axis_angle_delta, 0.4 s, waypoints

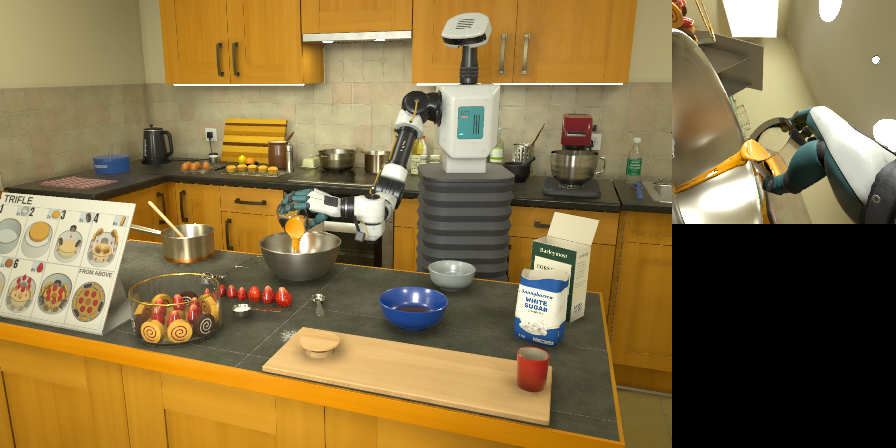R 495 -558 155, -33 -83 -45, 50 -56 66, 76, tips 17 1 125, 21 91 126, 4 92 125, -13 91 122, -28 89 109. Base. Camera 2084 -346 557, -97 -6 -25, -6 100 -1

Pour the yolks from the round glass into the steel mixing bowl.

position: 0.7 0.3 -0.5; rotation: -0.37 0.93 -0.01 8.7; gripper: 6.1; thumb: 0.0 3.1 -0.2; index: -0.1 -1.6 0.0; middle: 0.0 -0.9 0.0; ring: 0.0 -0.4 0.0
